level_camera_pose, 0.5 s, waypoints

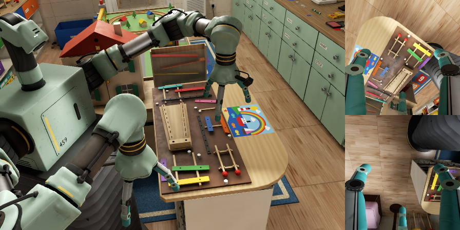R -116 565 464, 0 100 0, 35 0 93, 142, tips 0 -82 147, 71 41 147, -71 41 147. L 129 546 800, 0 100 0, -35 0 -93, 142, tips 0 82 147, 71 -41 147, -71 -41 147. Base. Camera 863, -4 59 81, 100 7 0
R471641366500600500535500593142t500500500i500500500m500500500 L532637450500600500465500407142t500500500i500500500m500500500 B500500500

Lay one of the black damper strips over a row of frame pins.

R471641366500600500536500593142 L529642463500600500467500406122t500486500i488507500m512507500
